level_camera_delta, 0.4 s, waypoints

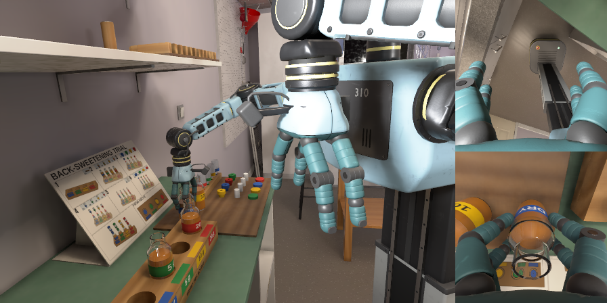R -166 402 923, 0 100 0, -19 0 -98, 42, tips 19 -29 131, 19 29 131, -19 30 131, -19 -28 131. L 97 154 352, 0 100 0, -26 0 96, 112, tips 19 66 131, 19 -66 131, -19 -66 131, -19 66 131. Base. Camera 485, -2 25 97, 100 6 0

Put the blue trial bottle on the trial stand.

R498480495500500500480t500518495i500473491m500472491r500527491 L500500500 B500500501
